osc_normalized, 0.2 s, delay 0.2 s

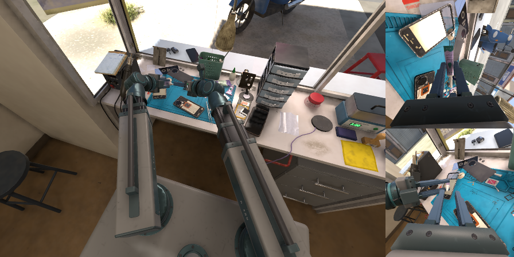R 584 271 127, 43 77 -47, 57 -63 -53, 26. L 610 347 89, 76 -16 -63, 64 10 76, 20. Camera 27 22 687, 51 16 -84, 31 -95 0

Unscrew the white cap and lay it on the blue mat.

[0.000, -0.001, -0.003, 0.000, 0.000, 0.000, 0.34, -0.001, 0.002, -0.004, 0.000, 0.000, 0.000, 0.70]
